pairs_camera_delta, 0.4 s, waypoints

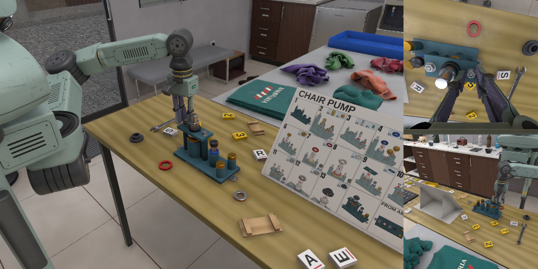R -54 -54 938, 3 84 54, -81 -30 51, 22. Base. Camera 598, -2 -84 -54

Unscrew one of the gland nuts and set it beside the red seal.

position x=+0 y=+0 z=+1 rotation rx=+1.3 ry=+32.6 rz=+21.2 grip=-10 | base forward=+0 left=+0 turn_left=+0.0
